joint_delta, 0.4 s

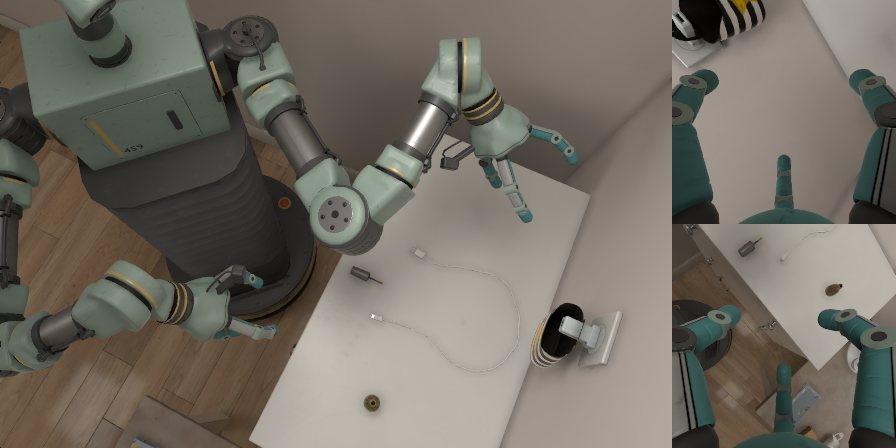R joints 85 17 -63 107 -127 100 -101, 472 82 245, 16 54 -83, 94 -35 -4, 81, tips 0 -55 147, 40 23 147, -40 23 147. L joints 94 4 68 123 77 137 47, 424 582 312, 68 39 -62, -53 -33 -78, 134, tips 0 75 147, 65 -38 146, -65 -37 147. Torso joints 464. Camera 647 181 1111, -31 9 -95, 32 95 -1

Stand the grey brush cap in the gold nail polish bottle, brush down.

R475357365505291498656467t500517500i484491500m516491500 L630588555461423492331499t500500500i500500500m501500500 T502
